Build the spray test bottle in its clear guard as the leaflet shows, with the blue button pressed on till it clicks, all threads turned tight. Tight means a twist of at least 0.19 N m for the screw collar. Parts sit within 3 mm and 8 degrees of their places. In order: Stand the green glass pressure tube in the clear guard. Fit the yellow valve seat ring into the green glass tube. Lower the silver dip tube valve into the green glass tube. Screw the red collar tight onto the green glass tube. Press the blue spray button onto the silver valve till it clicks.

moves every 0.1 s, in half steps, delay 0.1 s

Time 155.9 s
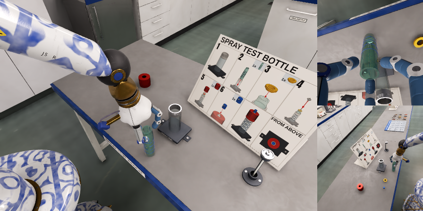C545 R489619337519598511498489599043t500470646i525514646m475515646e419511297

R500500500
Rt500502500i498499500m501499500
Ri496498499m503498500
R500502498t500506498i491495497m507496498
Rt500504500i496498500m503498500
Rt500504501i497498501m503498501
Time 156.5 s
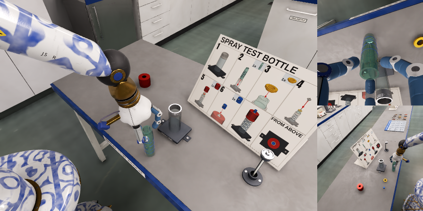C545 R489619337519598511498489599038t500472646i523513646m477514646e419511297

Rt500502501i498499501m502499501
Rt500504500i496498500m503498500
Rt500501500i499500500m501500500
Rt500505498i494497497m506496497
Rt500509496i489493494m512493494
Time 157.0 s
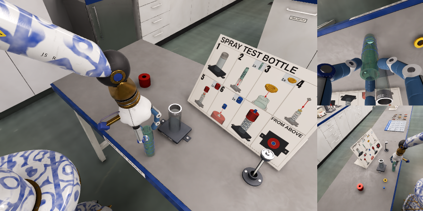C545 R489619337519598511498489599032t500476647i520512647m479512647e419511297

R502500500t500512494i485491492m516491492
Rt500511495
Ri488493494m514492493
R500500500t500510496i489493495
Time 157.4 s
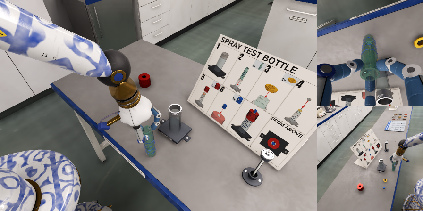C545 R489619337519598511498489599027t500478645i517510645m481511646e420511297

hold
R500496500
R502474502
R503448504
R508418509503498493500
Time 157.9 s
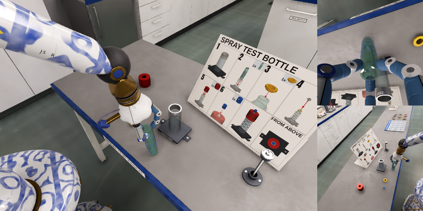C545 R489616337519598511498489599026t500478645i517509645m482511645e419511296

R515400516506498487500
R520392523511498482500
R524396530513498479500
R538410542508496488500i487495494m513492494
